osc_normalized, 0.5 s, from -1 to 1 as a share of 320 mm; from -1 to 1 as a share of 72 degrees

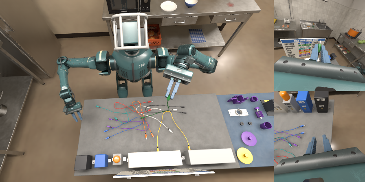R 412 -412 176, 61 19 -77, 29 -96 0, 23. L 471 151 639, 87 -43 -25, -44 -90 1, 11. Base. Camera 704 16 1159, -45 0 -89, 5 100 -2

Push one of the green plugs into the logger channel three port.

[0.000, 0.000, 0.000, 0.000, 0.000, 0.000, 0.59, 0.079, 0.027, -0.482, 0.044, 0.110, 0.096, 1.00, 0.000, 0.000, 0.000]
